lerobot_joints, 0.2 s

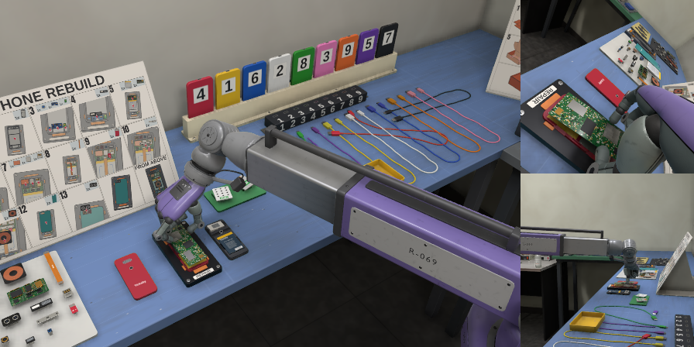R joints 24 86 180 37 -79 -82, 707 -173 28, 0 1 -100, 60 80 1, 14, tips 17 23 104, 17 73 106, 7 33 70, -8 28 64, -17 31 56. Torso joints 592. Base. Camera 363 553 851, 18 -75 -63, -96 -26 3
{"j1.pos": 24.4, "j2.pos": 86.2, "j3.pos": 180.1, "j4.pos": 37.2, "j5.pos": -79.3, "j6.pos": -82.0, "grip.pos": 16, "thumb_x.pos": 17.4, "thumb_y.pos": 23.4, "thumb_z.pos": 104.4, "index_x.pos": 17.2, "index_y.pos": 73.1, "index_z.pos": 105.6, "middle_x.pos": 6.5, "middle_y.pos": 32.7, "middle_z.pos": 70.2, "ring_x.pos": -7.7, "ring_y.pos": 28.3, "ring_z.pos": 64.3, "little_x.pos": -16.6, "little_y.pos": 31.3, "little_z.pos": 56.1, "t1.pos": 591.7, "forward.pos": 0.0, "left.pos": 0.0, "turn_left.pos": 0.0}

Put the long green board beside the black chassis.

{"j1.pos": 24.5, "j2.pos": 86.4, "j3.pos": 179.9, "j4.pos": 37.2, "j5.pos": -79.4, "j6.pos": -82.0, "grip.pos": 1, "thumb_x.pos": 17.1, "thumb_y.pos": 30.8, "thumb_z.pos": 101.7, "index_x.pos": 18.1, "index_y.pos": 65.5, "index_z.pos": 102.3, "middle_x.pos": 6.5, "middle_y.pos": 32.9, "middle_z.pos": 70.1, "ring_x.pos": -7.8, "ring_y.pos": 28.3, "ring_z.pos": 62.9, "little_x.pos": -16.2, "little_y.pos": 31.5, "little_z.pos": 56.9, "t1.pos": 591.8, "forward.pos": 0.0, "left.pos": 0.0, "turn_left.pos": 0.0}
